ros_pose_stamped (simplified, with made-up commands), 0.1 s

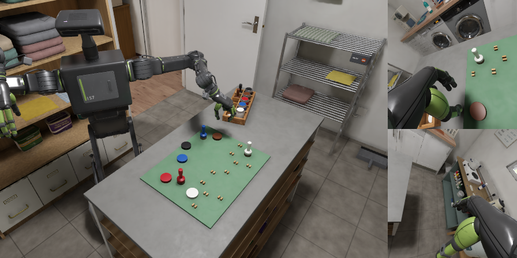R 411 -271 381, 0 0 -100, 100 0 0, 96, tips 15 -12 123, 21 106 124, 4 106 125, -13 107 122, -28 104 102. L 316 553 134, 1 0 -100, -47 -88 -1, 39, tips 14 -20 124, 24 -73 125, 6 -74 125, -10 -40 66, -21 -39 59. Base. Camera 1272 53 908, -74 26 -62, 34 94 0
right_pose: {position: {x: 0.4106, y: -0.2705, z: 0.3809}, orientation: {x: -0.707, y: -0.707, z: 0.001, w: 0.001}}
right_gripper: {position: 0.0960}
right_thumb: {thumb_x: 0.0149, thumb_y: -0.0120, thumb_z: 0.1231}
right_index: {index_x: 0.0211, index_y: 0.1056, index_z: 0.1242}
right_middle: {middle_x: 0.0039, middle_y: 0.1063, middle_z: 0.1253}
right_ring: {ring_x: -0.0125, ring_y: 0.1067, ring_z: 0.1216}
right_little: {little_x: -0.0281, little_y: 0.1044, little_z: 0.1022}
left_pose: {position: {x: 0.3158, y: 0.5530, z: 0.1343}, orientation: {x: -0.970, y: 0.244, z: -0.006, w: 0.002}}
left_gripper: {position: 0.0390}
left_thumb: {thumb_x: 0.0144, thumb_y: -0.0196, thumb_z: 0.1244}
left_index: {index_x: 0.0240, index_y: -0.0734, index_z: 0.1254}
left_middle: {middle_x: 0.0058, middle_y: -0.0738, middle_z: 0.1254}
left_ring: {ring_x: -0.0098, ring_y: -0.0400, ring_z: 0.0658}
left_little: {little_x: -0.0215, little_y: -0.0388, little_z: 0.0595}
base: {forward: 0.0000, left: 0.0000, turn_left: 0.000}

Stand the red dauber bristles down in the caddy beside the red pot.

right_pose: {position: {x: 0.4110, y: -0.2707, z: 0.3807}, orientation: {x: -0.707, y: -0.707, z: 0.001, w: 0.001}}
left_pose: {position: {x: 0.3536, y: 0.5130, z: 0.1340}, orientation: {x: -0.953, y: 0.303, z: -0.010, w: 0.001}}
left_thumb: {thumb_x: 0.0145, thumb_y: -0.0190, thumb_z: 0.1244}
left_index: {index_x: 0.0240, index_y: -0.0733, index_z: 0.1254}
left_middle: {middle_x: 0.0058, middle_y: -0.0740, middle_z: 0.1254}
left_ring: {ring_x: -0.0099, ring_y: -0.0401, ring_z: 0.0657}
left_little: {little_x: -0.0208, little_y: -0.0388, little_z: 0.0589}
base: {forward: 0.0000, left: -0.0001, turn_left: 0.000}
